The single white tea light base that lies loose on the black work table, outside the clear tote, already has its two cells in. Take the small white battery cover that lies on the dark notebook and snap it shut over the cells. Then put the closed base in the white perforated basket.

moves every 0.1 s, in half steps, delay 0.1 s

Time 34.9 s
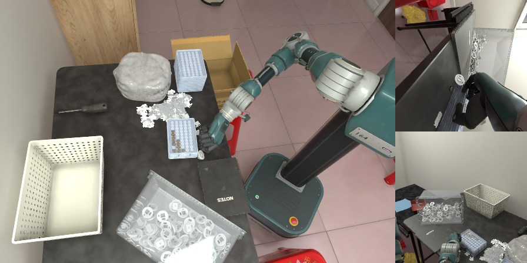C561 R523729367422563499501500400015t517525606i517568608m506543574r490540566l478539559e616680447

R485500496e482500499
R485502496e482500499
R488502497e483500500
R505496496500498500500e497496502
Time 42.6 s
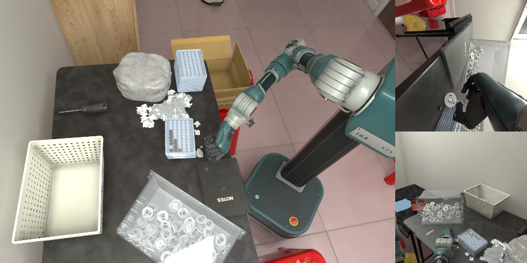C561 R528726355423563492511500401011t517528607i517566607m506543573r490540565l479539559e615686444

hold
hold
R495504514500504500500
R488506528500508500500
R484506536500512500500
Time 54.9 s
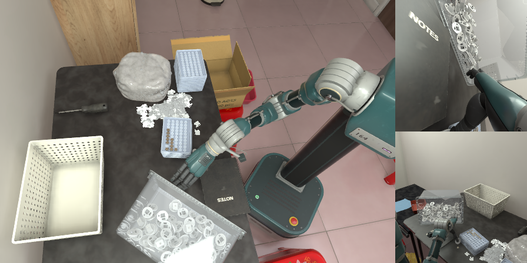C561 R513732338449585516458493409096t515463606i521630607m504630608r487631605l469625583e604718403

hold
R496496498
hold
hold
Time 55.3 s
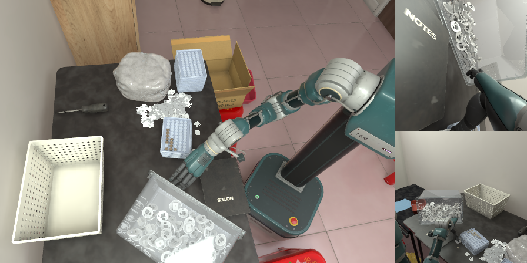C561 R511732338449585516458493410096t515463606i521630607m504630608r487631605l469625583e603718403

hold
R503498500
R506498501
R508496501
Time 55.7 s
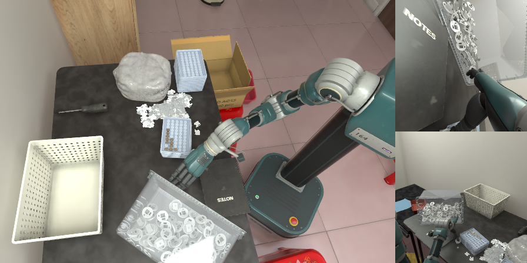C561 R511732338449585516458492409096t515463606i521630607m504630608r487631605l469625583e603718403

R513494501
R514488499
R516480501
R518470501
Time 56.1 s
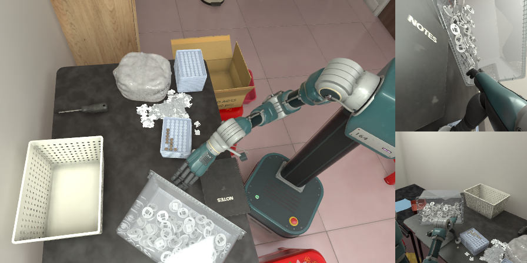C561 R514730338449585516458492409096t515463606i521630607m504630608r487631605l469625583e604718403

R523462501
R523460501
R518464501
R510476503
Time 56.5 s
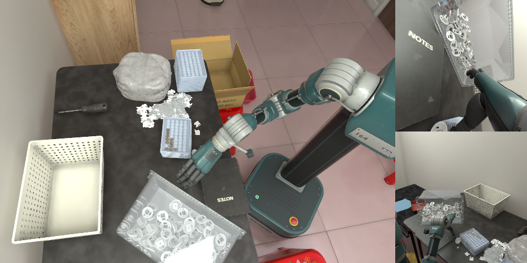C561 R518723338449585516458492409096t515463606i521630607m504630608r487631605l469625583e604718404

R504490502
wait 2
Rt500501500i500499501m500499501
Rt500505505i498494506m500485506r500491505l500499502
Rt501512511i496486512m500442502r500456510l501482515
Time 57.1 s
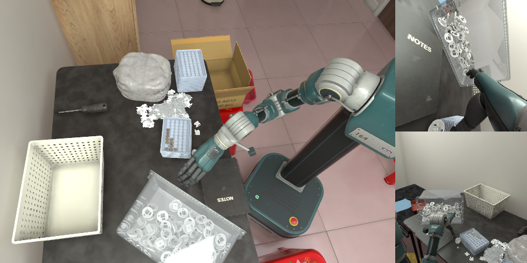C561 R518721339449585516458493409096t515463606i521630607m504630608r487631605l469625583e603718404

Rt500519514i495476515m501421478r501419488l506440519
Rt500518511i496484510m502434462r502423465l509419491
Rt502513507i498489506m502468467r505455456l507435462
Rr503488473l507470460
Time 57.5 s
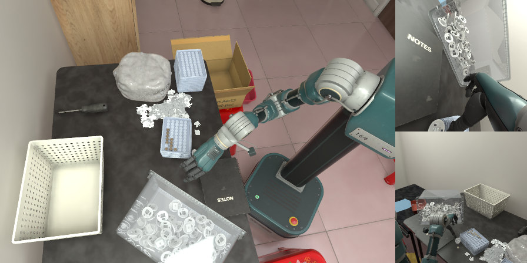C561 R518721339449585516458493409085t515480620i516609622m505553593r487552597l472569603e603718404

Rt500503501m501498494r500498491
Rm500499496r500500494l501500493
R504498502501498502500t498506501i500496501
R506498508501494502500t499512502i500491501r500500496l500500497
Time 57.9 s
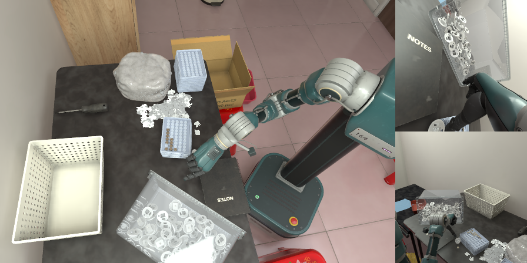C561 R518721339449585516458492409072t516487623i515605624m506544575r490540570l479539563e603718404

R508498511501490502500t499515502i499488501
R508498514502490503500t500512501i500491500
R508498511502490503500i500490492
R509498513502490503500i500490486
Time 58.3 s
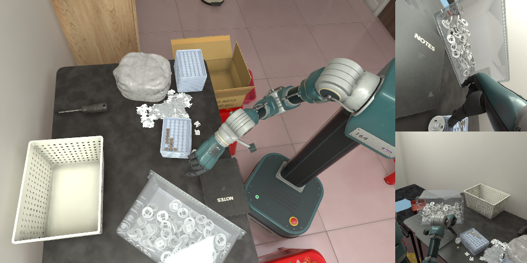C561 R519721341447584514463493407051t515501626i515592626m506543574r490540566l478539560e604716409

R508498514502490503500t500500497i501489483
R508498514502490503500t500504493i501491488
R507498513502490503500t500510486i501490495
R507500513502488503500t500511484i501491499
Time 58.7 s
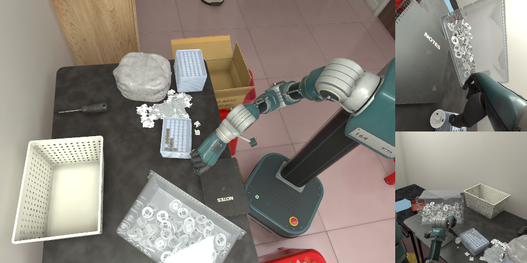C561 R520721343445582512470494405040t515506623i516578609m506543574r490540566l478539560e605713414

R509500513503488500500t501510487i501495500e506486525
R509500513503490500500t501509494i500496500
R507500513502490503500t501509498
R507502513502488503500t500502499i500497499
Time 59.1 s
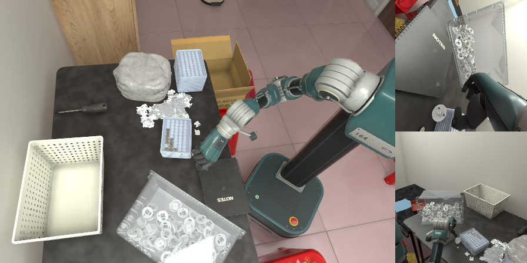C561 R522720346443581509478495403022t516519607i517569608m506543574r490540566l478539560e606710419

R505502514502488503500t500505498i501492497m500500498r500500498l501501498
R505502514502490503500t501500500i500501500m500501500r501500500l501500500
R507504513502490503500t500501500i500499500r501500500
R507504513502488503500t500501501i499504502m500500501r500500501
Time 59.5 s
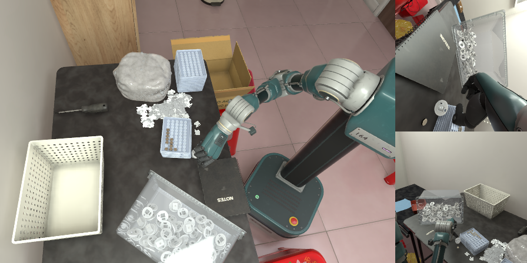C561 R523721349440580506486496401014t517525605i518564606m506543573r490540565l479539558e608706425

R505504514502488503500
R505504514502488503500t500501500
R507504513502488503500i500501500
R505506514504488502500
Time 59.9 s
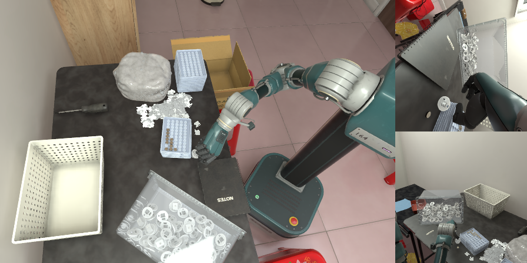C561 R523722351438579502494497400015t517526606i517568608m506543574r490540566l479539560e609702430

R504506512502488503500
R504506512502490503500
R503508510501492502500
R496508505501494502500
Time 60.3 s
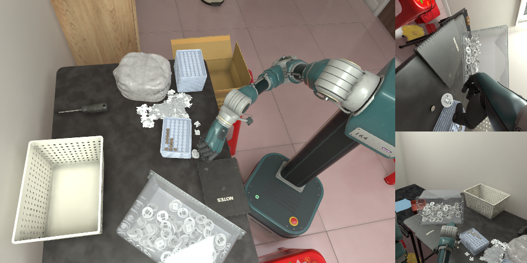C561 R524723354437577498502499400015t517526606i517568608m506543574r490540566l479539560e609697435

R493510500
R493510497
R496508498
R499504498
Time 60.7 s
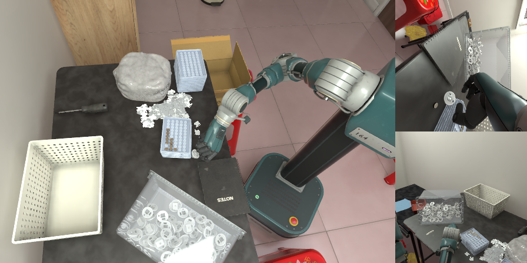C561 R523725355436577497505500400015t517526606i517568608m506543574r490540566l479539560e609696436

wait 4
R500500497
hold
R500500497
hold
hold
R500512497499496498500
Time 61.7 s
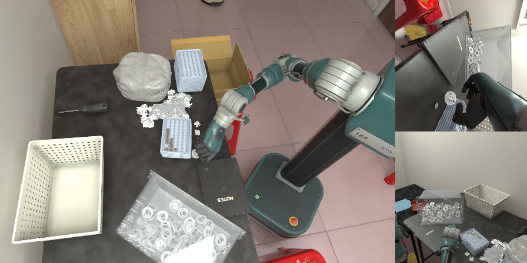C561 R522725354436577497505500400015t517526606i517568608m506543574r490540566l479539560e608696436

R500522497497494500500
R500528497497494500500
R500524497497496500500
R499518498
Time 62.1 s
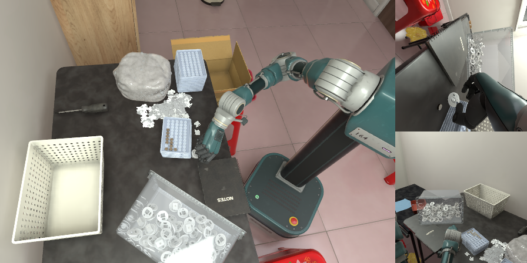C561 R522729354437577494508498400015t517526606i517568608m506543574r490540566l479539560e608695437

R496514498e501506494
R496510498
R498506497
R499504498
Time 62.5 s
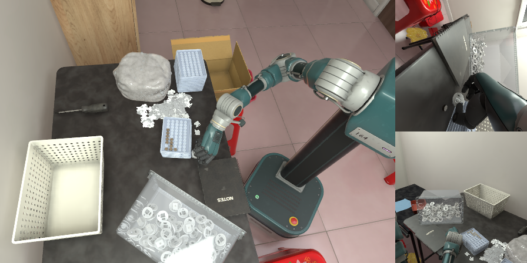C561 R521732354437577492509497400015t517526606i517568608m506543574r490540566l479539560e608696436

R500504500
R500504500
R500504500
hold
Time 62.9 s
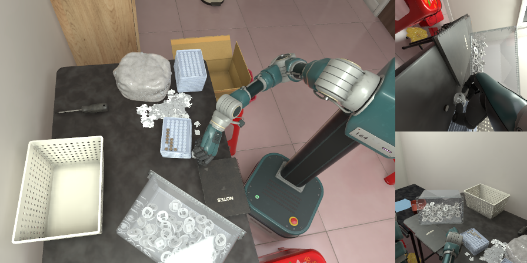C561 R521733354437577492509497400015t517526606i517568608m506543574r490540566l479539560e608696436

R500502497
hold
hold
hold
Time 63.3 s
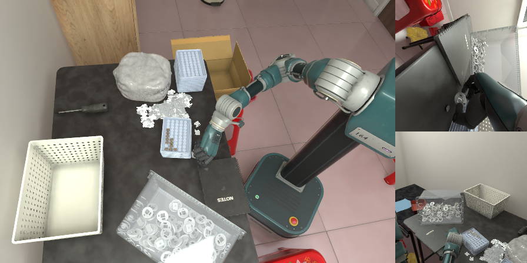C561 R521734354437577492509497400015t517526606i517568608m506543574r490540566l479539560e608696435

hold
R500502500
hold
R499502498
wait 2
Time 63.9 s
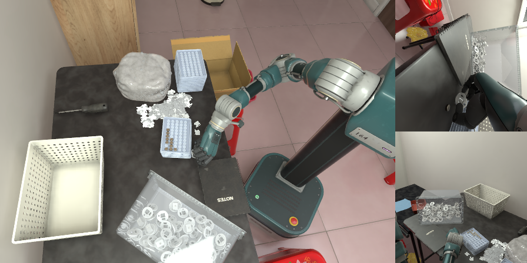C561 R521734354437577492509497400015t517526606i517568608m506543574r490540566l479539560e608696435

hold
Rt501505501i501495500
hold
Rt501504500i501495500
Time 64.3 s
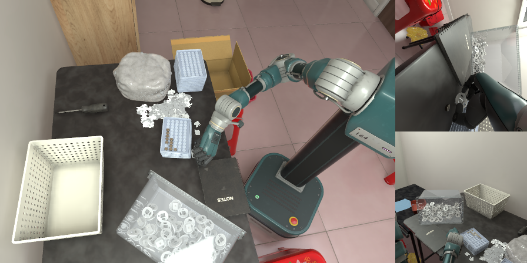C561 R521734354437577492509497400014t517526606i517568608m506543574r490540566l479539560e608696435

Rt500498499i500499499
R500502500t500501498i500497498m500500499r500500499l500500499
Rt500503498i500496498m500500497r500500497l500500497
hold
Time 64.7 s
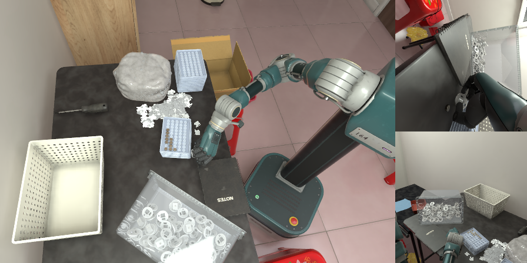C561 R521734354437577492509497400012t517527606i518565608m506543574r490540566l479539559e608696435

Rm500500497r500500497
Rt501503499m500500497r500500497l501501497
Rm500500497
Rm500500497r500500497
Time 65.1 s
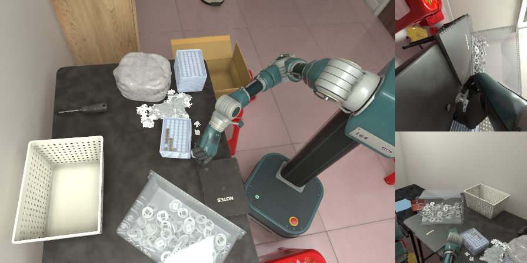C561 R521734354437577493509497400011t517528606i518565608m506543569r490540562l479539555e608696435

Rm500500497r500501497l500501498
hold
R503498498m500501498
R506496498
R506494498m500501499r499501499l500501499
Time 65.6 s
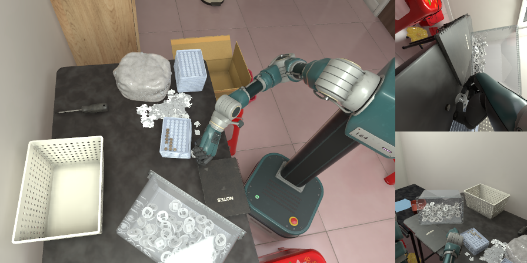C561 R521734354437577493509497400011t517528607i518565608m506544566r490541559l479541553e608696435

R507492500t500503498m500500499
R507490500
R510488500r500501499
R509488499
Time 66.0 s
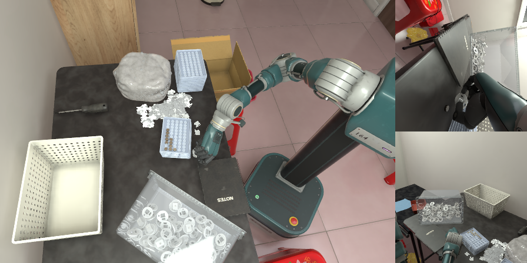C561 R522733354437577492509497400011t518528607i518565608m506544565r490542558l478542552e609696436

hold
R502498499
hold
hold
hold
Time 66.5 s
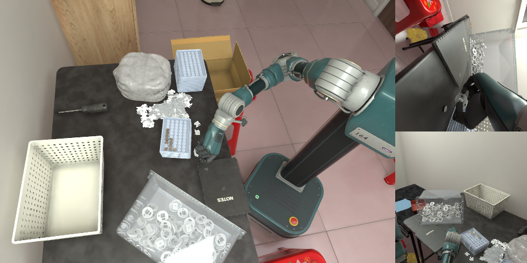C561 R523731354437577492509497400011t518528607i518565608m506544564r490542557l478542552e609696436

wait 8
Rt499503498
hold
hold
Rt500503498
hold
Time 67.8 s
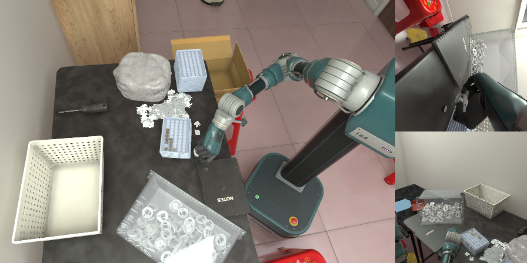C561 R523731354437577492509497400011t517528606i518565608m506544564r490542557l478542552e609696436

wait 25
Ri501496499
hold
hold
hold
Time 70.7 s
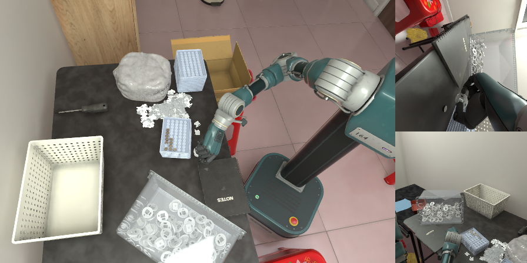C561 R523731354437577492509497400011t517529606i518565608m506544564r490542557l478542552e609696436

Ri500496499
hold
hold
hold
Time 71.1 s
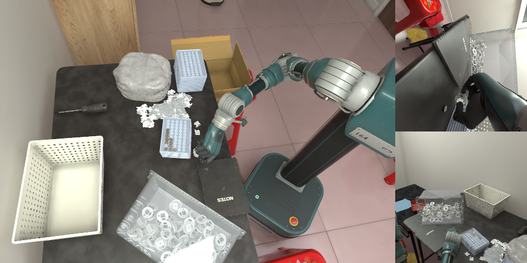C561 R523731354437577492509497400011t517529606i517565608m506544564r490542557l478542552e609696436

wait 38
Ri501495498
hold
R500502500
R494506499506506501500
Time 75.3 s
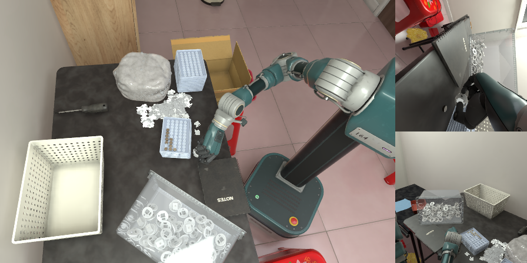C561 R523731354437577492509497400011t517529606i518565608m506544564r490542557l478542552e609696436

R492510499510510500500
R492512499514512499500
R493512500512510499500
R494508499
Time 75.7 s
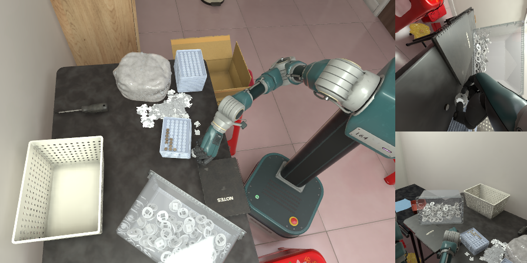C561 R521734355437577502502505400011t517529606i518565608m506544564r490542557l478542552e609699433

R497504500
hold
R499504498t500502499i500497499
Rt500501500i500499500
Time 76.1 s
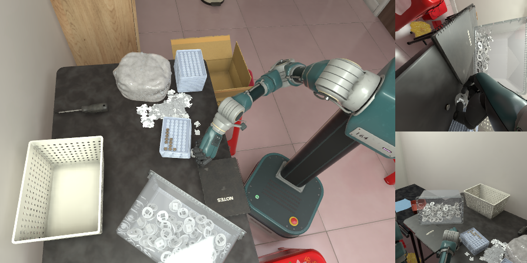C561 R521734355437578504501505400011t517529606i518565608m506544564r490542557l478542552e608700432

Rt500499500i500501500
R500502500t500498500i500502500
Rt500497499i500503500
hold
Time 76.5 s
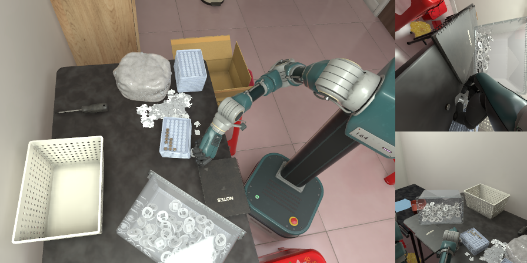C561 R521734355437578503501505400013t517527607i517566608m506544564r490542557l478542552e608700432

Rt500499500
Ri500503501
hold
hold
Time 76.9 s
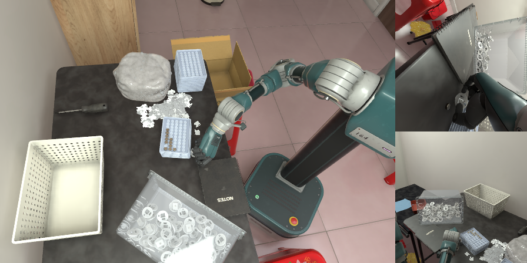C561 R520734355437578504501505400015t517525606i517567607m506544564r490542557l478542552e608700432

hold
R503500498i500503501
R506496498
R507492500497498500500
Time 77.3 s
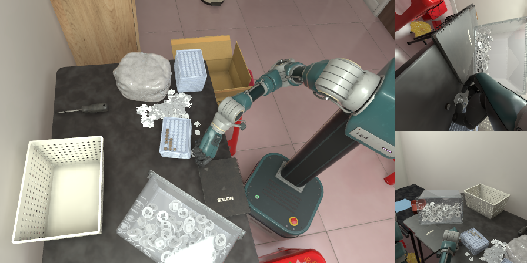C561 R521734355437578504501505400016t517525607i517568608m506544564r490542557l478542552e608700432

R506488501491494501500t501503500i500497500m500499510r500498509l500497508
R501482502488490501500t501502499i500497498m500499509r500498508l501497507
R500480503488490501500t500504499i500495498m500500505r500499504l500499504
R498484501t500499500i500499500m500501503r500500503l500500502
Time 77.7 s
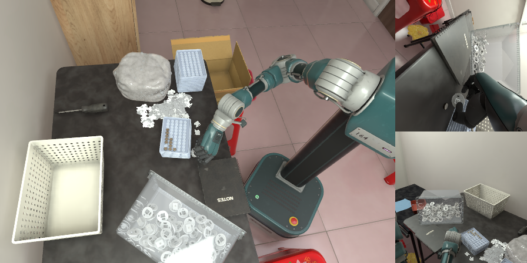C561 R521731355437577496506500400012t517527606i517567607m506543573r490540564l479539558e609697435

R500494500t500501500i500498500m500501500r500500501l500501500
Rt500499501i500500501m500500502r500500502l500500502
Rt500501500i500498500l501500501
Rt500503499i500496499m500500498r500500498l501500499
R502504499t500501500i500499500m500500501r500500501l501500500
